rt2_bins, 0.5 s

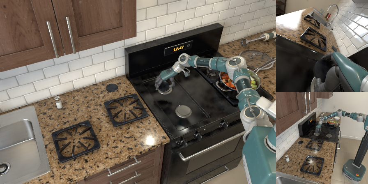R 410 -659 69, 8 4 -100, 97 23 9, 70, tips 17 12 109, 22 99 126, 3 94 128, -13 89 124, -21 39 60. Base. Camera 485 526 1166, 6 -72 -70, -100 -8 0

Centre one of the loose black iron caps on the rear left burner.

0 114 88 105 128 130 88 108 128 128 128 128 128 128 128 128 128 128 128 128 128 128 128 128 128 128
